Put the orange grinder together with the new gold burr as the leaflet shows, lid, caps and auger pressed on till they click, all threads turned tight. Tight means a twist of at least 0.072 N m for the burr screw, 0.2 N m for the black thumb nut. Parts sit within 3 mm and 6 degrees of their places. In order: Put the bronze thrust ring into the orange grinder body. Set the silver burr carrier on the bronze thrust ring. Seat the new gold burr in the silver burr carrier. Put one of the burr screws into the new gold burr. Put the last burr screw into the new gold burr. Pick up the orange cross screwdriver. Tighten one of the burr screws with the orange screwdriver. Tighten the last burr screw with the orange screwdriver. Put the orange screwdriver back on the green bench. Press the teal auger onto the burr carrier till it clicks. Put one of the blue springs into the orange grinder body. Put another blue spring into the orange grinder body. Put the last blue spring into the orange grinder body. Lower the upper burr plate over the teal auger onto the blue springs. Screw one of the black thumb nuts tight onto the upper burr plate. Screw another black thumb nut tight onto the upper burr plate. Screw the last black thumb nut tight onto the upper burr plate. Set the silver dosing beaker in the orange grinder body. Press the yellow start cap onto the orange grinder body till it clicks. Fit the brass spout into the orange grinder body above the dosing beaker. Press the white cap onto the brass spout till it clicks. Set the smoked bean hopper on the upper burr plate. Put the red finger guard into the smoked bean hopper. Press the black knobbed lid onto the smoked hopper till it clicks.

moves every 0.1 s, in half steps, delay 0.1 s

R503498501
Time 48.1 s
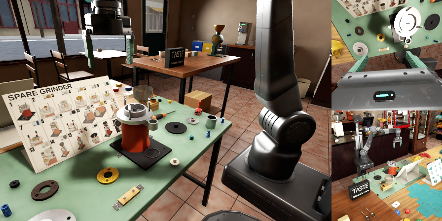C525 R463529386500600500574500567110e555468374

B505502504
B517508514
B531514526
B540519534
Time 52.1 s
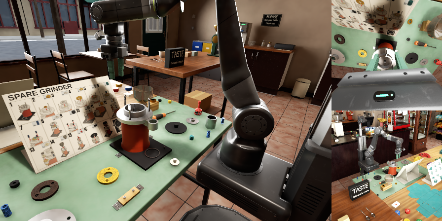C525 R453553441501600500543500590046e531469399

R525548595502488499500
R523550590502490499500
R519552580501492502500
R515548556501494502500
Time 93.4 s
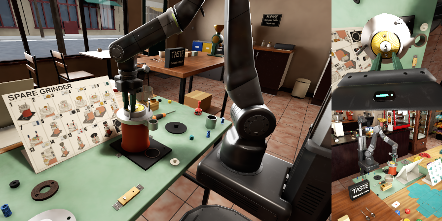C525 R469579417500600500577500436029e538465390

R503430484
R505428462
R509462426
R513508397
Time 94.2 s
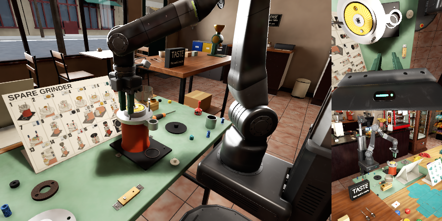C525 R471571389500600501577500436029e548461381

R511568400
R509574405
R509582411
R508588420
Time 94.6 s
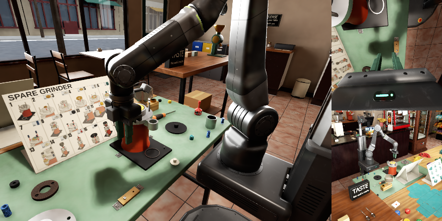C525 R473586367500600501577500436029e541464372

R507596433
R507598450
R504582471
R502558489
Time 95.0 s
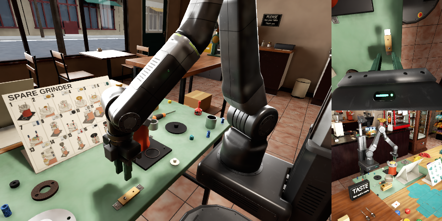C525 R474606351501600501577500436029e528472360

R502530499
hold
hold
hold
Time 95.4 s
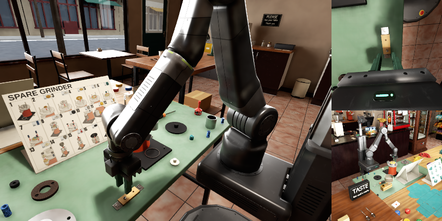C525 R475614350500600500577500436029e522476356

hold
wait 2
R502524499
R500546500
R500548500
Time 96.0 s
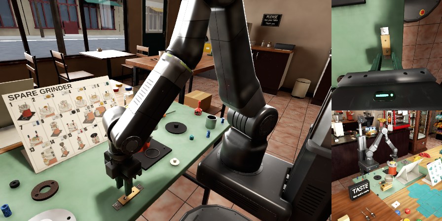C525 R475618350500600500577500436029e521477355

R501538502
R503522501
hold
hold
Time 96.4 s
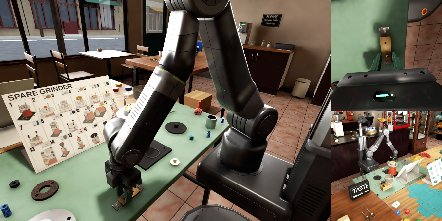C525 R474625350500600500577500436029e515483352

hold
R501498502500500500471
hold
hold
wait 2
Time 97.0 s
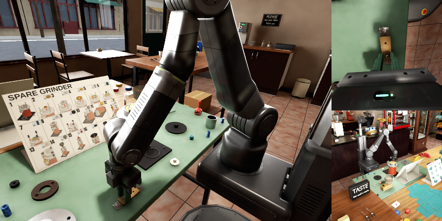C525 R474625350500600500577500436010e515483352

hold
R502490499
R502472499
R506460498
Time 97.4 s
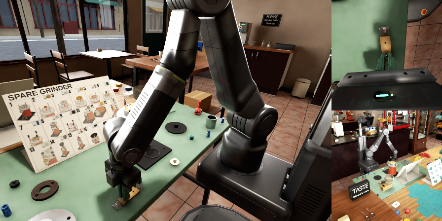C525 R475623350500600500577500436008e516482353

R511458496
R523450504
R536434521
R540424543
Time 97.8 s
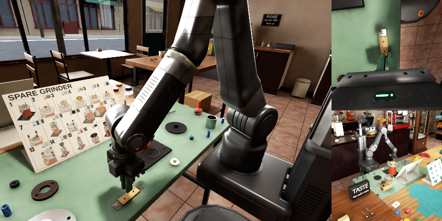C525 R478612350500600500577500436008e524476356

R533422566
R525426583
R517430590
R512434594
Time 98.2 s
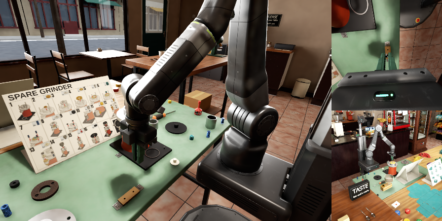C525 R485596365500600499577500436008e540465369

R507438598
R504440601
R501444604
R497448606
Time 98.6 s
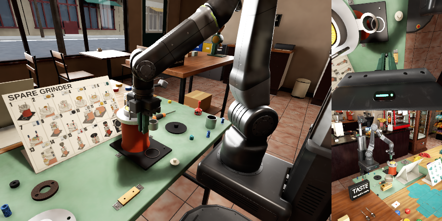C525 R486582386500600499577500436008e552460380

R493452605
R487456607
R481462610
R474476606
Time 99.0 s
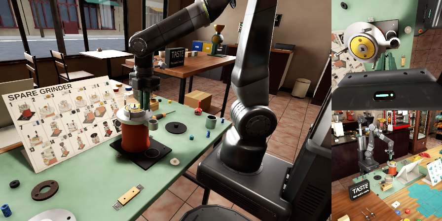C525 R484572409500600499577500436008e556460386

R465494594
R468512568
R481526535
R492526512
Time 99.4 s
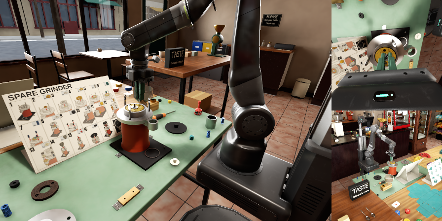C525 R478572426501600500577499436008e548462392

hold
hold
hold
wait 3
R503506501
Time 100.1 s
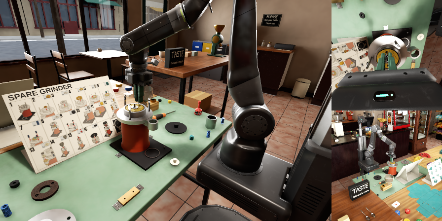C525 R477574427500600500577500436008e545463393

R503512501
R502514499
R502512499
R502510499
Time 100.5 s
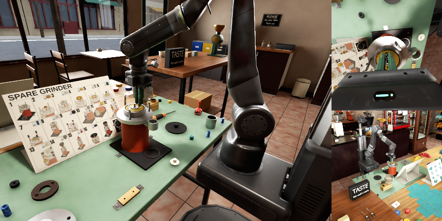C525 R477577427500600500577500436008e543463393

R503510501
R502510499
R502508499
hold
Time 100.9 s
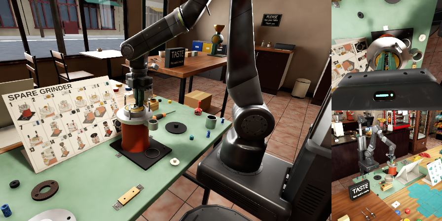C525 R477579427500600500577500436008e542464393

hold
hold
R500500500
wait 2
R500500500501500502522
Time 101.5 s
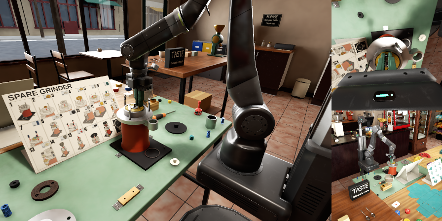C525 R477579427500600500577500436008e542464393

hold
hold
hold
hold
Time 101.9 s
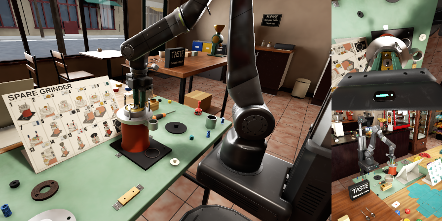C525 R477579427500600500577501436028e542464393

hold
R501488504
R501468504
R505440509
R507426514
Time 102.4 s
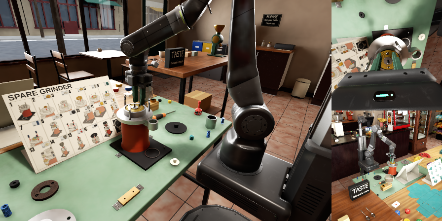C525 R477575427500600500577500436030e544463393

R513448536500502500500
R523496568
R530536591501502502500
R531552595503504501500
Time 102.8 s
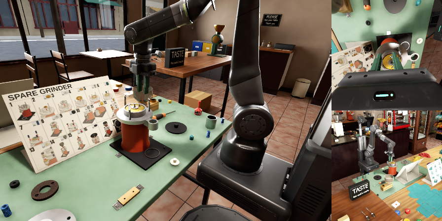C525 R481568438499600500576501435030e548462394

R533556592503504501500
R531560589503504503500
R530562587503504503500
R529564588503504501500
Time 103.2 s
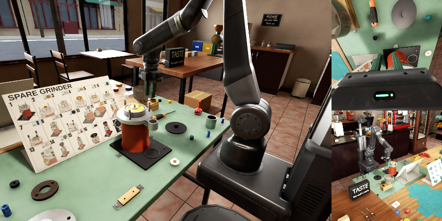C525 R487581459498600501574503433030e542465405

R528566586503504501500
R529570583503504503500
R526570576
R523574566503502501500
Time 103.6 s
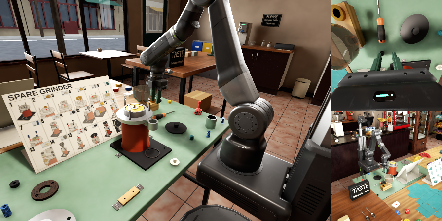C525 R493596477496600502572504431030e535472419

R515568546
R508556521
R503536503503500501500
hold
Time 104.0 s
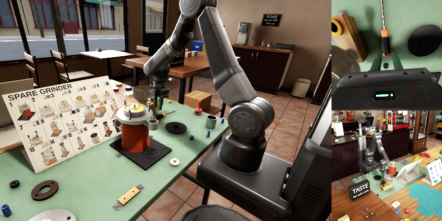C525 R496610486496600503571505430030e529480431

hold
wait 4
R499500498
hold
R499498498
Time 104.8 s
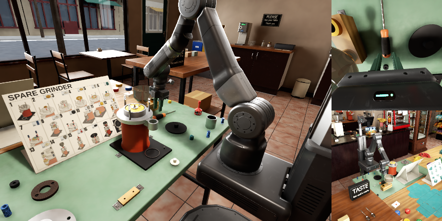C525 R496611486496600504571506430030e528481431

hold
R501498497
R502502499500500500516
R498522501
R495544504
R497554503
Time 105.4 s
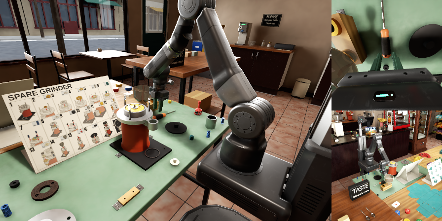C525 R495612486496600504571506430030e527482432

R501552502502500499500
R502546499
R501538497
R501520497
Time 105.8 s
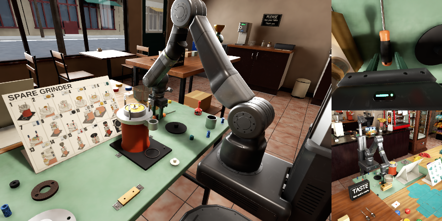C525 R495624486496600504571506430046e522489437

hold
hold
hold
R500500500500500500497
R500500500500500500496
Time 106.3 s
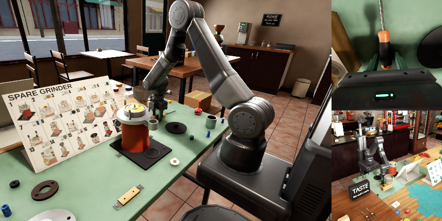C525 R495627486496600504571506430046e520491438

hold
hold
R501498497500500500497
hold
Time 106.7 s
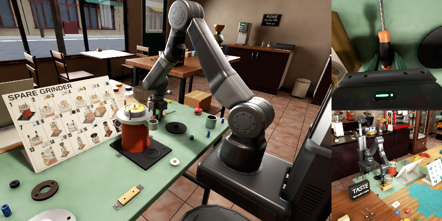C525 R495627486496600504571506430042e520491439

R502498499500500500497
hold
R502498499500500500497
hold
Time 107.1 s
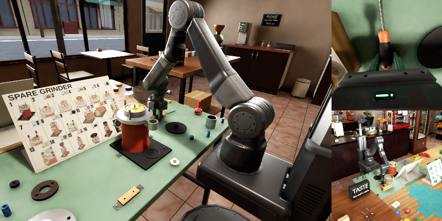C525 R495627486496600504571505430036e520491439

R499500498500500500497
hold
R501496497
R504482494
R509466490501498502500
R514458486499488503500
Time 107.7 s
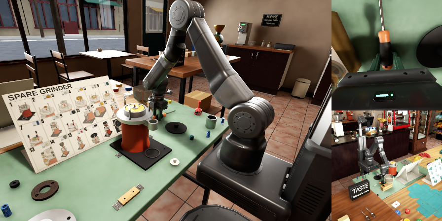C525 R495626486496600504571505430033e521490438

R520458484496474501500
R530464478494448502500
R540470470491426504500
R543476467488416502500
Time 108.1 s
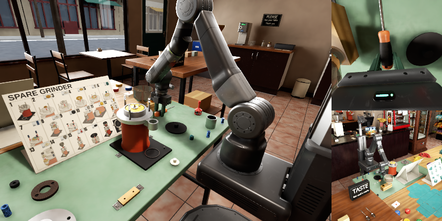C525 R499617482494600500585505448033e528483434

R541478467489412500500
R542482469489410498500
R543484471488410496500
R541484474490410495500
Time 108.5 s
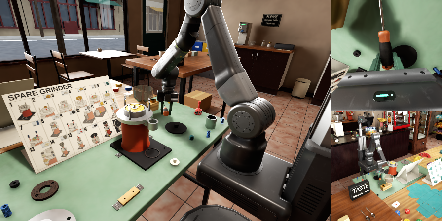C525 R509613475497599488599504511033e533479433

R541484474491410493500
R541486474492412490500
R542488476494412489500
R541488478496412489500
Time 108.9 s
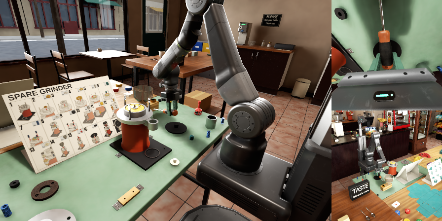C525 R518610470512598484570503571033e534477430

R541486478498410488500
R541488478500410487500
R543488478500412489500
R543488478502412489500
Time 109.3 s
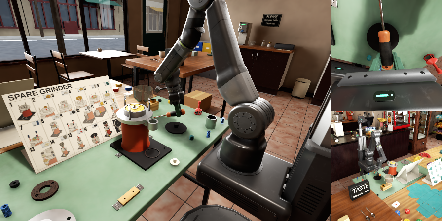C525 R527607465529596496509501600033e534474423

R540488476505412490500
R539492473507414491500
R536496470508422493500
R518508470505444496500
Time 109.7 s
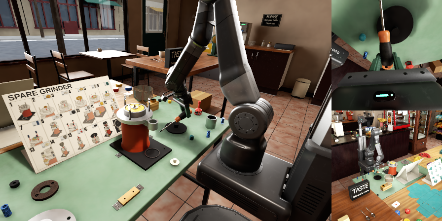C525 R536605460531593520445501583033e539469414

R498520473504470499500
R486526475502488499500
R483524478500496500500
R486510480
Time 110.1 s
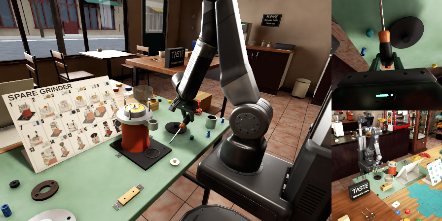C525 R536609454526591531423500564033e537469412

R484494480499500503500
R483474478495500504500
R480458475492502507500
R472448466487502511500
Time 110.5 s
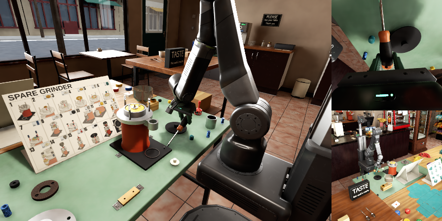C525 R533608450525592530423500564034e537468408

R467444459483500513500
R460446451482500515500
R456452446480500516500
R452460441478500517497
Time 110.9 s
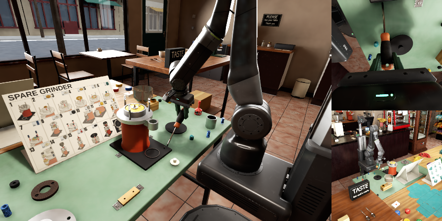C525 R525596441516597520423499564032e551461396

R449466438478500517508
R450476440480500514500
R454484445483500513500
R462490455488500509500
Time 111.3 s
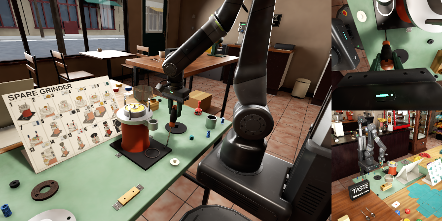C525 R515589428505600506423500564032e559459390

R472494466492500507500
R485498482
hold
hold
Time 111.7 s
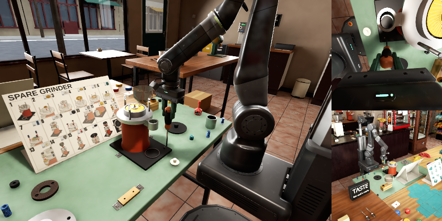C525 R509588420500600500423500564032e560459389

hold
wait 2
R501500502
hold
hold
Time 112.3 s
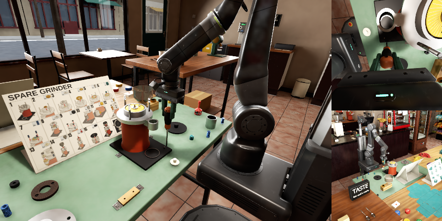C525 R508588421500600500423500564032e560459389

hold
R502482499500500500490
R503460497500498500500
R513444484500486500500
R522432473500472500500
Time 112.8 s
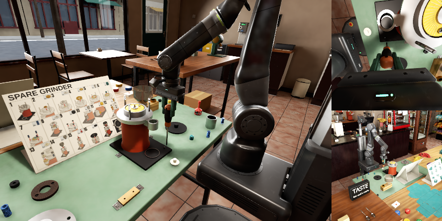C525 R508584420500600500423500564032e564458388

R507412474500452500500
R487396482500434500500
R465394492499424498500
R451398501499418498500
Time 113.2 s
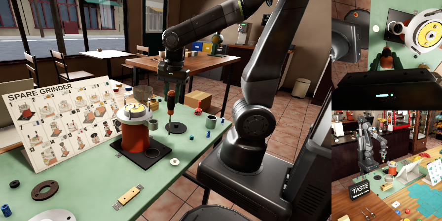C525 R509562415500600500404500526031e583458383

R438404511500414500500
R430408518500414500500
R424416526500416500500
R419430535500422500500
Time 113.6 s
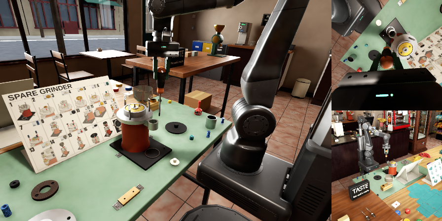C525 R497543417500600500404500470031e579458384

R419454541500434500500
R426478543500450500500
R454504530500470500500
R482522513501488502500
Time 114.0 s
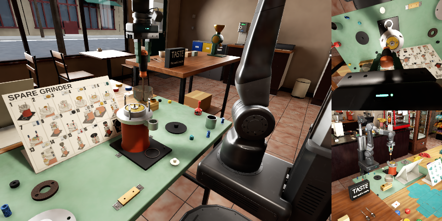C525 R480532425501600500431501428031e563459388

R497518503
hold
R503500501500500500500
hold
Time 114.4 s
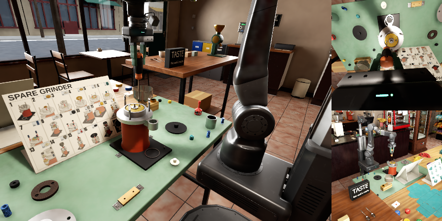C525 R477536427500600500435500424031e559459389

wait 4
R502506499
R502512499498498501500
R503514501
R503510501
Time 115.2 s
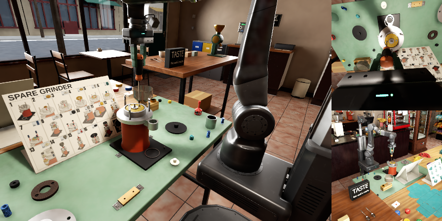C525 R477537427500600500435500424031e559459389

R502506499
R502504499500508500500
R500504500500548500500
R500502500500592500500
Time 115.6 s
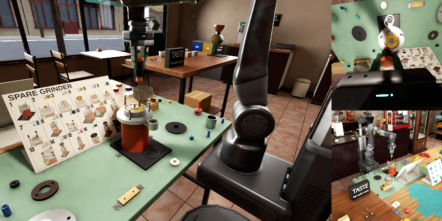C525 R477539427500600499434500425031e559459389

R500500500502610499500
R502500499503612501500
R502500499503614501500
R500500500500614500500
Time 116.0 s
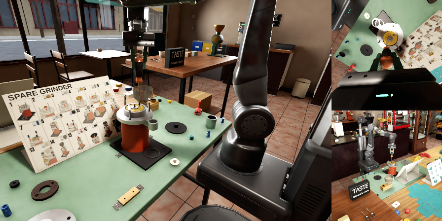C525 R477539427500600499400500492031e559459389

R500500500500614500500
R500500500500614500500
R500500500500614500500
R501500502500614500500
